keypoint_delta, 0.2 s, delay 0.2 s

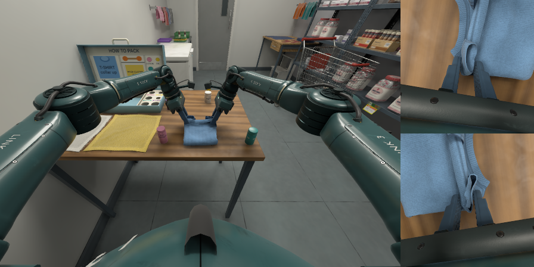R 59 367 500, -36 93 -7, 0 7 100, 21. L -63 364 502, 37 93 -5, 0 -6 -100, 22. Base. Head 0 42. Camera 408, 0 67 74, 100 0 0

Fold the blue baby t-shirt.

R511466494494501511494495521 L492469491505502508504494529 B500500500
